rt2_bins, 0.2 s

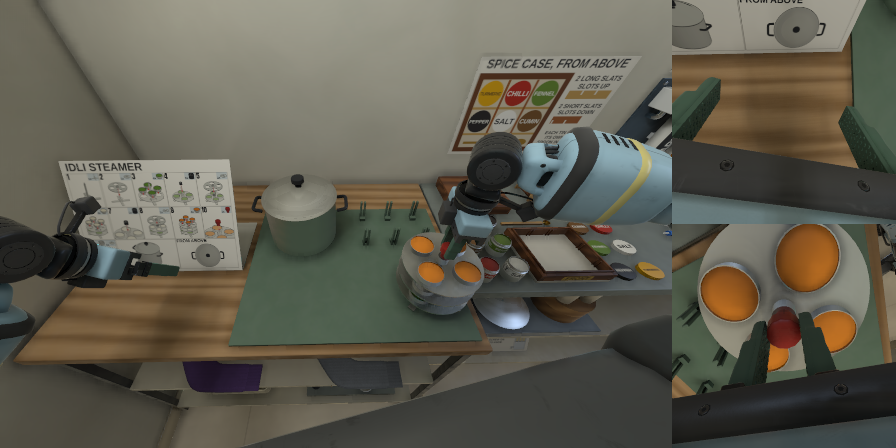R 437 -325 171, 0 0 -100, -93 36 0, 28. L 530 304 163, 46 -22 -86, -43 -90 0, 110. Base. Head -12 45. Camera 164 -17 572, 69 -15 -71, -21 -98 0

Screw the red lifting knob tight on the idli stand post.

0 128 128 128 128 128 119 255 128 128 128 128 128 128 0 128 128 128 128 128
